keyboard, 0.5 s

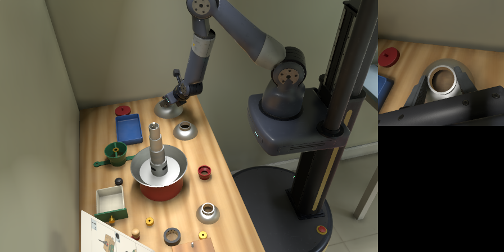R -118 894 1186, -48 69 54, 74 0 67, 54. Camera 942, -2 66 75, 100 3 0

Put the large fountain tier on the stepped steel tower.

> r78 s41 q5 x9
